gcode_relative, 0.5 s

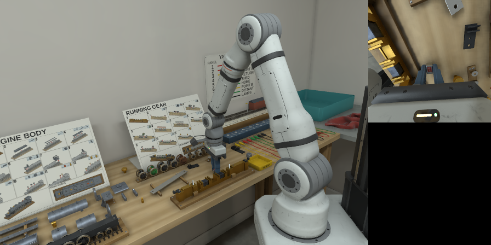R 293 -292 878, 0 0 -100, 42 -91 0, 17. Base. Camera 289 590 1403, 13 -94 -33, -99 -11 -9

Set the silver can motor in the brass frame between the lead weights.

G91 G1 X0.7 Y2.9 Z19.5 A0.0 B0.0 C0.2 S0.0
